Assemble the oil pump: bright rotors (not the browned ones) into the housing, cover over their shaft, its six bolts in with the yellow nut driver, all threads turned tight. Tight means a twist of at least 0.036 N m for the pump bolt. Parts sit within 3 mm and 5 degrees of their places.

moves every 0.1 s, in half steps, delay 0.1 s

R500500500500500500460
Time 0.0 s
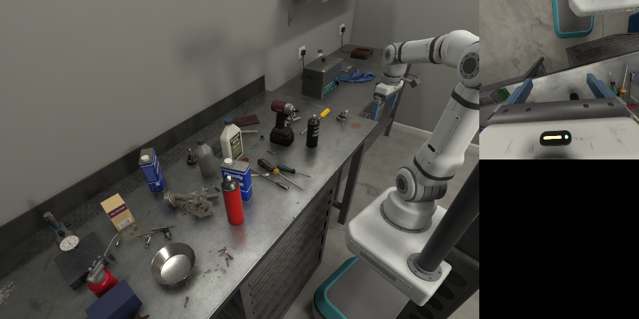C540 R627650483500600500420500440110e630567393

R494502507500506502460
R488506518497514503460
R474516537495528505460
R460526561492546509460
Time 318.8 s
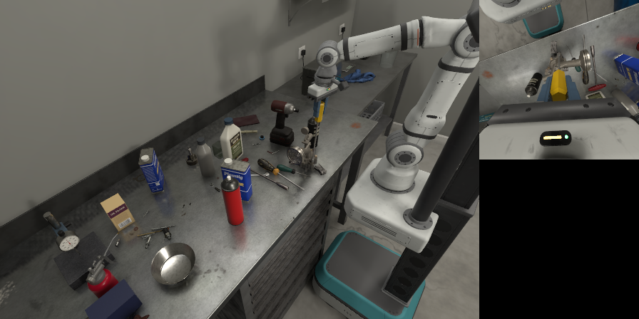C540 R562642475498600504413500451025e651568441

R498498500496628507500
R500498500496628507500
R502498500496628509500
R502500500496628509500
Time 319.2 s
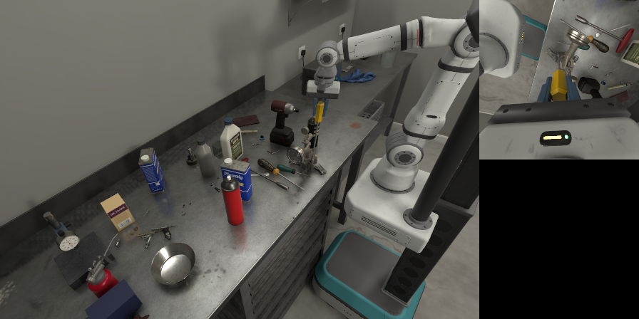C540 R562642476498600504407497537025e650568441

R498498502496628507500
R496498501496620507500
R496494499499580506500
R498490500501526504500
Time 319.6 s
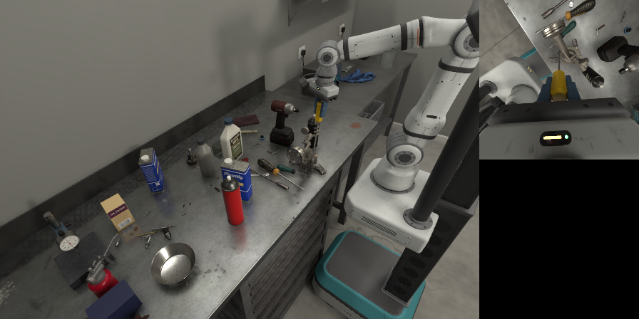C540 R563642476498600503469496595025e650568441

R498490498504456501500
R502494502504404499500
R500498502505378497500
R500498500505374497500
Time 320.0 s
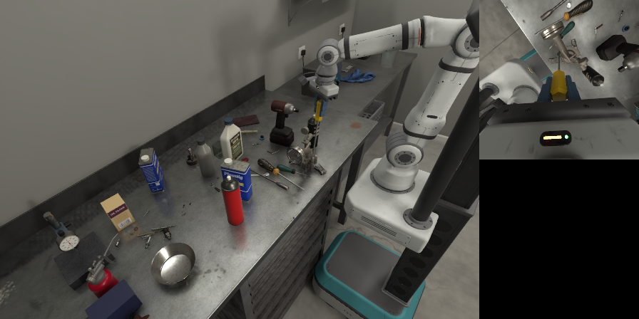C540 R562640476497600504453495588025e651568441

R500500500505372497500
R501500496505372497500
R500500500503372497500
R500498502503372497500
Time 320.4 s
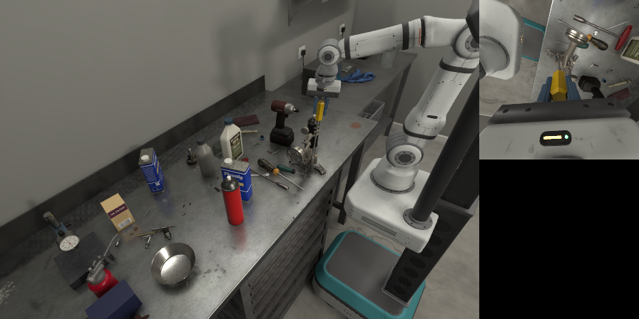C540 R563640476497600504402496520025e651568441

R500498502503372497500
R499500496505372497500
R497500495505372497500
R496500499503372497500
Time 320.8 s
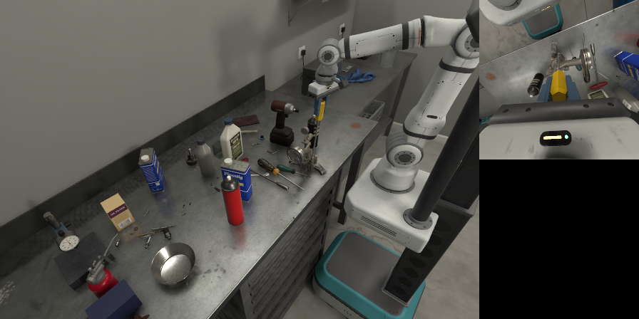C540 R563640476497600504423501436025e651568441

R498500500503372497500
R500500498503372497500
R503498495505372497500
R503498503503372497500
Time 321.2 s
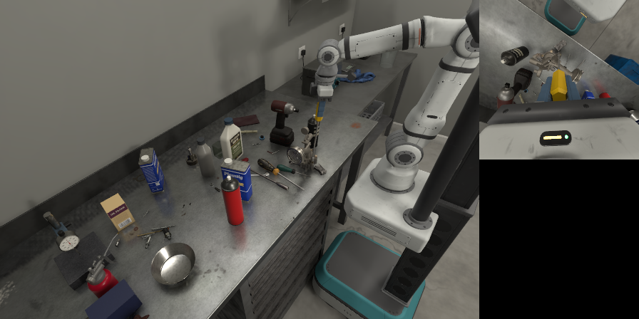C540 R563640475497600504501504400025e651568441

R502500500505372495500
R502500500505372495500
R500500500505372495500
R500498498505372495500
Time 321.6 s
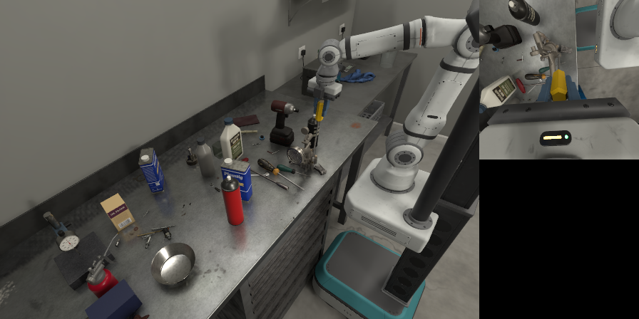C540 R563640475496600504585505447025e652568441

R498500498505372495500
R502500498505372497500
R499500504503372497500
R497502505503380497500
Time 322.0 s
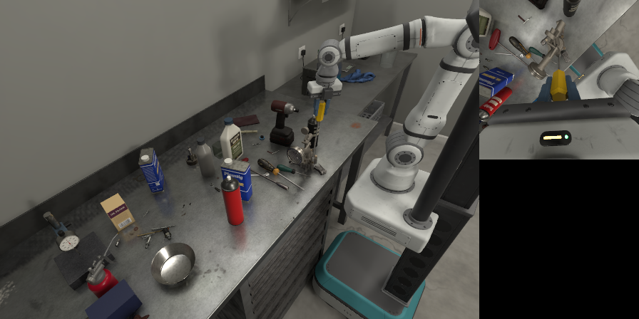C540 R563641475497600504598502522025e652568441

R495502503502422498500
R500500500502468502500
hold
hold
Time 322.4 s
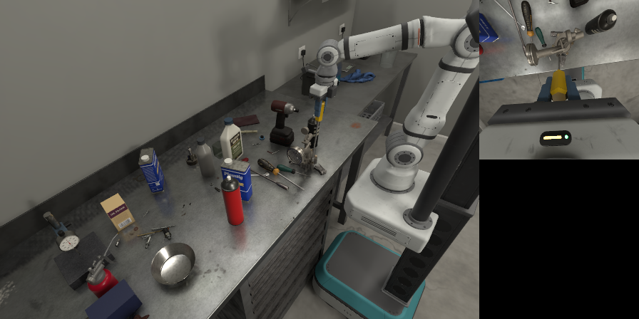C540 R563641476497600504571499571025e651568441

R498500500
hold
hold
R501498496500498502500
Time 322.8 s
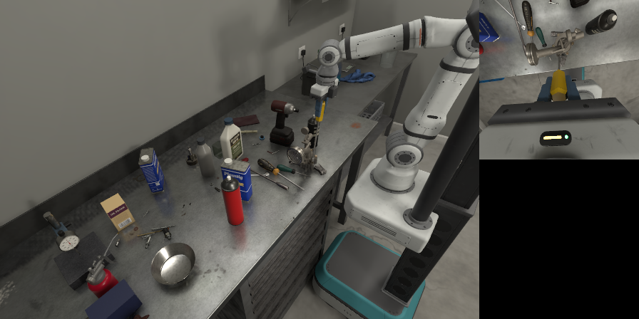C540 R563641475497600504571500571025e652568441

R502498492
hold
R498500498500498500500
hold
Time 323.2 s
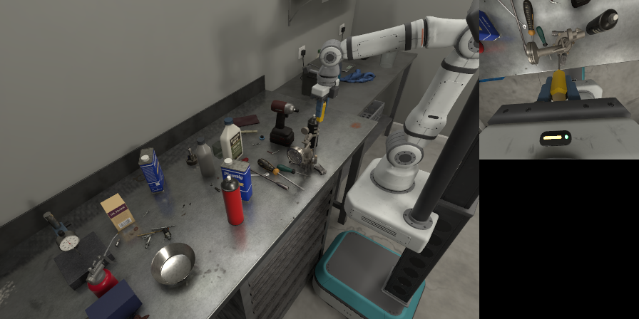C540 R563641474496600504570500572025e653568441

R498500500
hold
hold
hold
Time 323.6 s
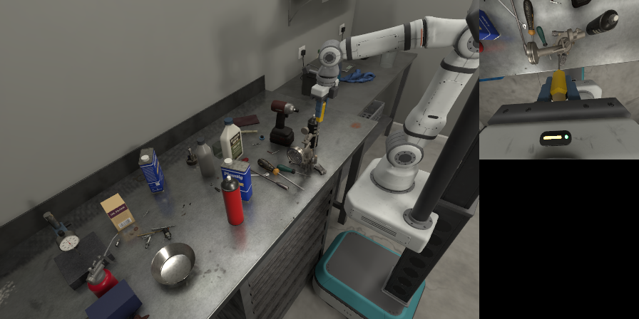C540 R563641474496600504569500572025e652568441

hold
R503500497
R502498498498502500500
hold
R499500504
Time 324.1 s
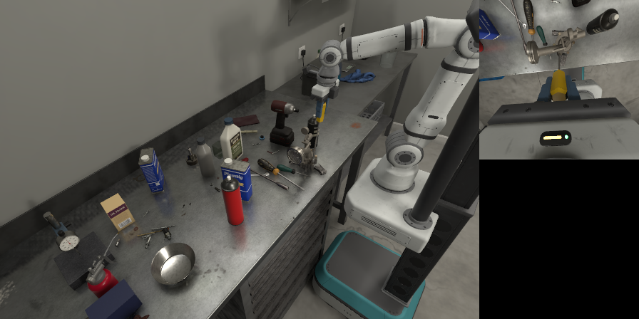C540 R564641474496600504570500572025e653568441

hold
R500502498502500500500
R501500496
hold
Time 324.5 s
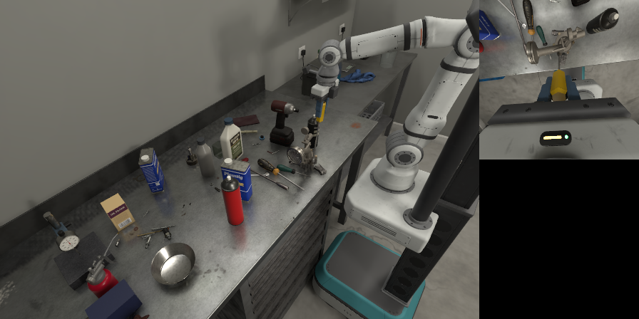C540 R563641474497600503570500571025e652568441

hold
R500500502
R499500504
R497500505
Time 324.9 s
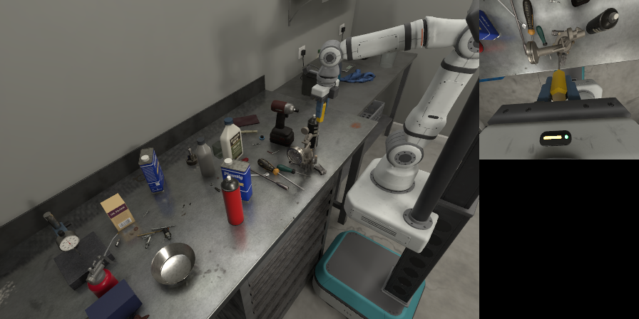C540 R564641474497600504570500571025e653568441

R497502505
R495502505
hold
R498504502
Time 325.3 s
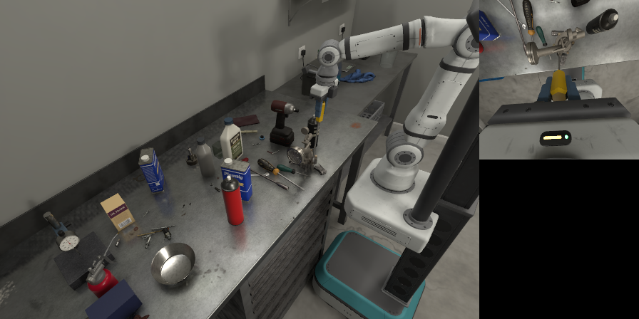C540 R563641475497600503570500571025e651568441

R502506498
R502508498
hold
hold
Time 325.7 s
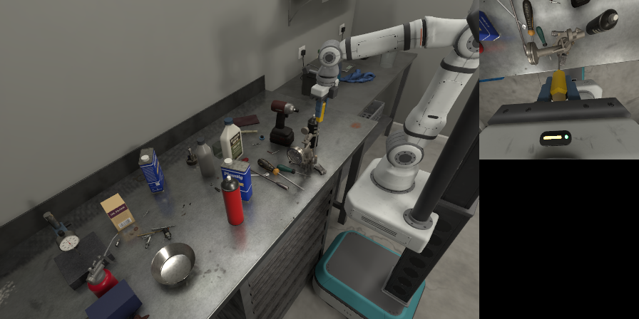C540 R563641475496600504570500571025e652568441

hold
R500502500
R500496500
R502496498
R505496495
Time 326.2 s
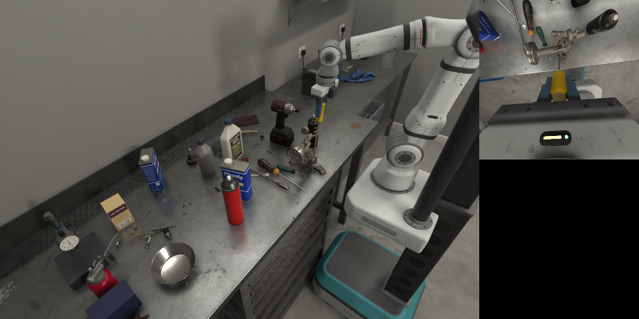C540 R563641475497600504570500571025e652568441

R505500497
hold
R498502502
hold
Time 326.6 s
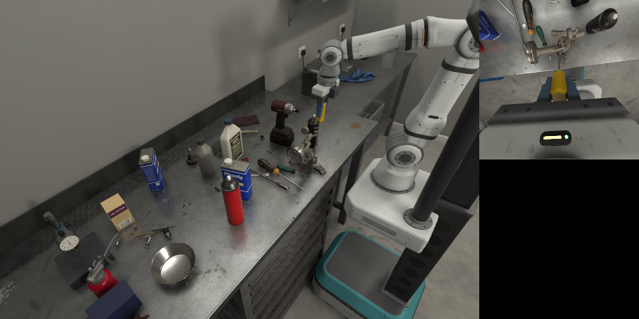C540 R564641474497600504570500571025e653568441

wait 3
R500500502
R499500504
R497500505
R494500507
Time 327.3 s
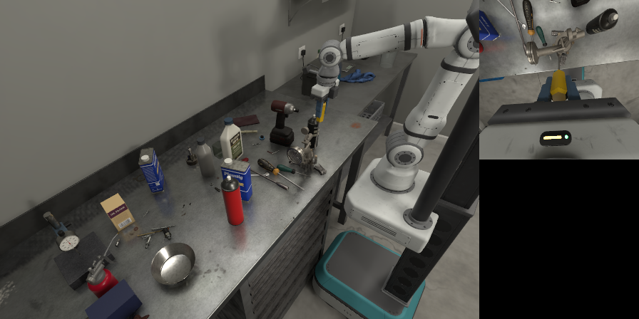C540 R564641475497600504570500571025e652568441

R495500505
R497500503
R500502502
R502504500
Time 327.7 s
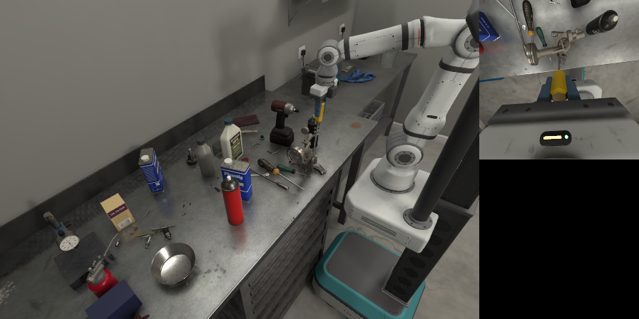C540 R563641476497600503570500571025e651568441

hold
hold
R500500498502500500500
hold
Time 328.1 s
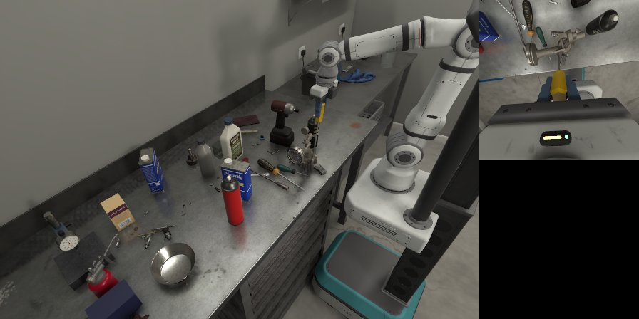C540 R563642476497600503570500571025e651568441

hold
hold
R500498500500546502500
R500498502497592503500
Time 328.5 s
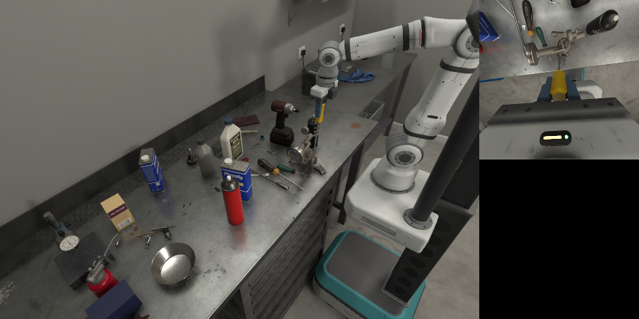C540 R563642475497600504570500571025e652568441

R502498500497618505500
R502498500497620505500
R502498500497620505500
R496498499497620503500
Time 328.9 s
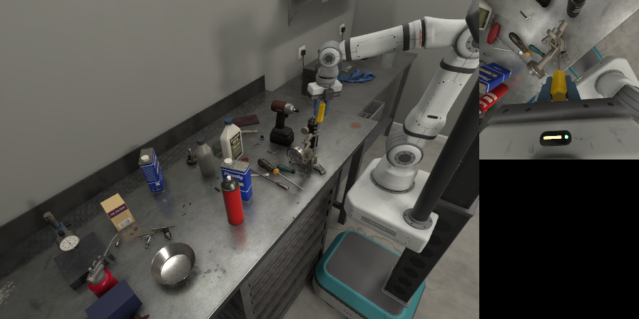C540 R563642475496600504600503508025e652568441

R496500499497620503500
R502500500497618505500
R500500502497620505500
R500498502497620505500
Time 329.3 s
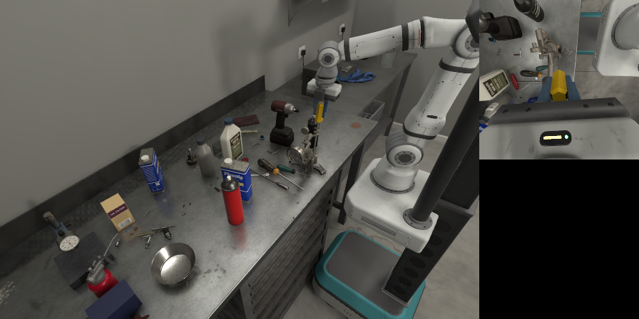C540 R563642475497600504573505432025e652568441

R496500499497620503500
R500500502497620505500
R502500502497620505500
R500498502497620505500
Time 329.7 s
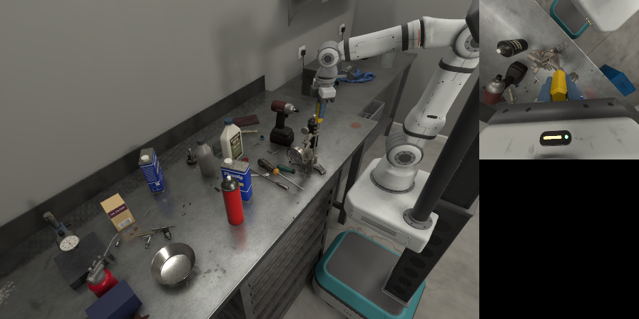C540 R563642475497600504488503401025e651568441

R502498502497618505500
R502498498499612506500
R502498500499574504500
hold
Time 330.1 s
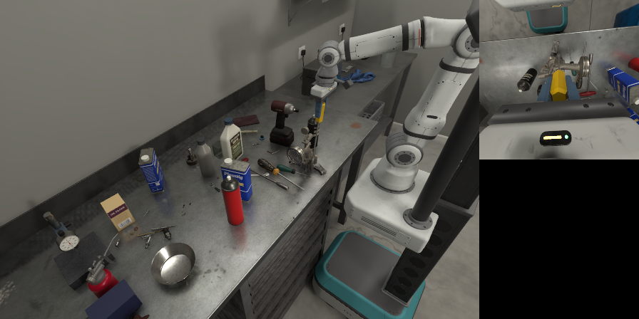C540 R563642475497600503426500433025e652568441

hold
R500500500502500500500
R500500500
hold
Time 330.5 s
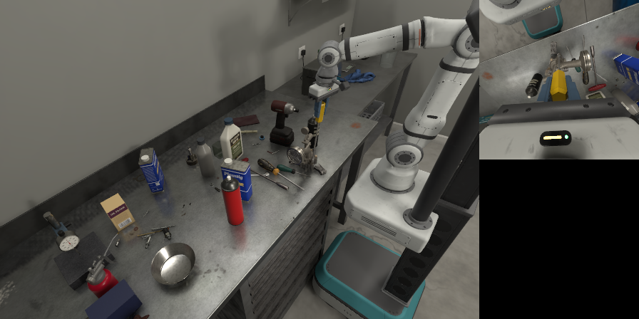C540 R563642475497600503418499443025e652568441

R500498500502502500500
R502498500502514502500
R501498504500530502500
R500498502500540502500
